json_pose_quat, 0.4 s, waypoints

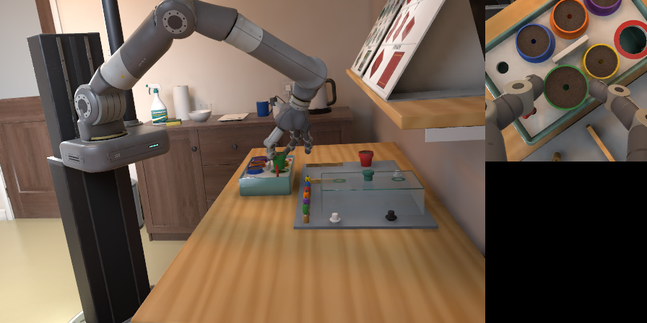R 423 388 115, -50 2 -87, 10 99 -3, 47, tips 0 -36 176, 30 111 168, 0 34 178, -30 110 168. Base. Camera 1184 -564 422, -67 69 -26, 73 68 -9
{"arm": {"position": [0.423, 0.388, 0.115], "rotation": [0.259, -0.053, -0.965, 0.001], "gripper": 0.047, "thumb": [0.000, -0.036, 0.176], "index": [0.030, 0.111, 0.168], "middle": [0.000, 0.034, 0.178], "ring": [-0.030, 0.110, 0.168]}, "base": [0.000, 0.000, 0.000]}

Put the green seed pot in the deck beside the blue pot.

{"arm": {"position": [0.421, 0.389, 0.101], "rotation": [0.260, -0.057, -0.964, 0.000], "gripper": 0.032, "thumb": [0.000, -0.033, 0.175], "index": [0.030, 0.116, 0.165], "middle": [0.000, 0.029, 0.177], "ring": [-0.030, 0.109, 0.169]}, "base": [0.000, 0.000, 0.001]}
